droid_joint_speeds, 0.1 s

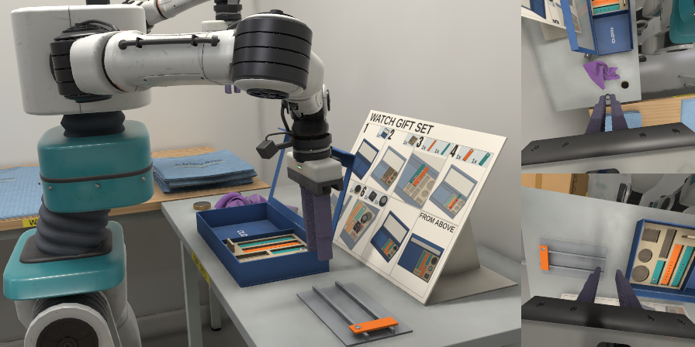R joints 94 51 -110 118 -99 72 -116, 403 -208 75, 6 1 -100, -8 100 1, 36. L joints 131 69 -107 114 112 -104 -40, 370 329 313, 0 0 -100, -100 -9 0, 12. Torso joints 388. Base. Camera 84 -1127 447, 23 95 -23, 97 -24 -4

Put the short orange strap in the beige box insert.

[-0.01, 0.60, -0.02, -0.25, 0.14, -0.01, -0.89, 0.72, 0.00, 0.00, 0.00, 0.00, 0.00, 0.00, 0.00, 0.91, 0.000, 0.000, 0.000, 0.00]
